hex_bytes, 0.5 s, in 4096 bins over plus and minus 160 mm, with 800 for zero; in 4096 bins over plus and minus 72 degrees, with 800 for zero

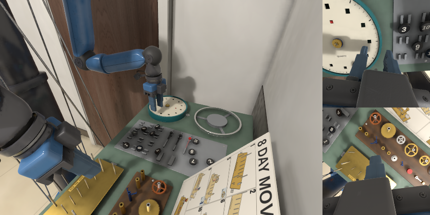R -147 288 203, 41 89 19, 43 0 -90, 0. L -26 404 613, 5 100 -3, -65 1 -76, 34. Base. Camera 477, -1 56 83, 100 2 0

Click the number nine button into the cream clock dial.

800800800800800800FFF856C958C98028647C6A46800800800
